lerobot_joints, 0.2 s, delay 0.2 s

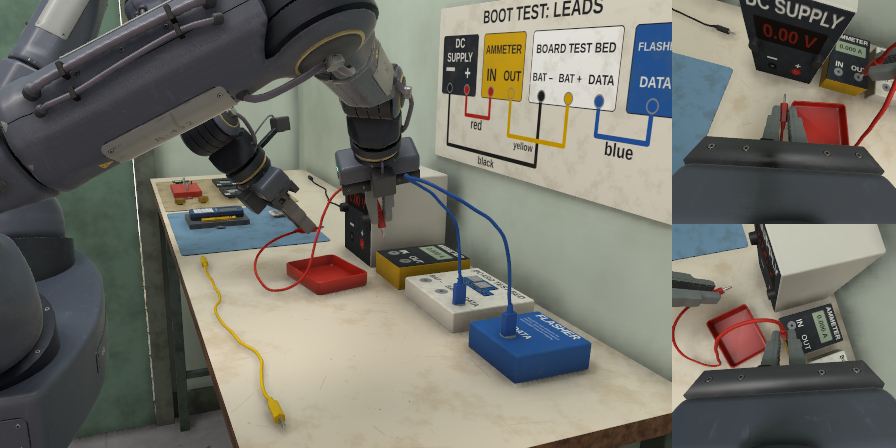R joints 4 60 46 81 -57 43 -24, 578 80 112, 27 47 -84, 96 -22 18, 10. L joints -3 31 5 129 -128 35 -48, 489 189 76, 66 9 -74, 17 -98 3, 10. Torso joints 500. Base. Camera 215 -754 341, 32 91 -26, 94 -33 0
{"right_j1.pos": 4.0, "right_j2.pos": 60.3, "right_j3.pos": 45.9, "right_j4.pos": 81.0, "right_j5.pos": -57.1, "right_j6.pos": 42.6, "right_j7.pos": -23.9, "right_grip.pos": 10, "left_j1.pos": -2.5, "left_j2.pos": 30.7, "left_j3.pos": 5.3, "left_j4.pos": 129.0, "left_j5.pos": -128.4, "left_j6.pos": 34.8, "left_j7.pos": -48.0, "left_grip.pos": 10, "t1.pos": 500.4, "forward.pos": 0.0, "left.pos": 0.0, "turn_left.pos": 0.0}

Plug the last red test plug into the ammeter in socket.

{"right_j1.pos": 9.1, "right_j2.pos": 70.8, "right_j3.pos": 54.0, "right_j4.pos": 70.5, "right_j5.pos": -50.7, "right_j6.pos": 45.4, "right_j7.pos": -33.2, "right_grip.pos": 0, "left_j1.pos": 2.3, "left_j2.pos": 38.1, "left_j3.pos": 4.9, "left_j4.pos": 121.0, "left_j5.pos": -140.4, "left_j6.pos": 29.3, "left_j7.pos": -50.5, "left_grip.pos": 0, "t1.pos": 500.9, "forward.pos": 0.0, "left.pos": 0.1, "turn_left.pos": 0.0}
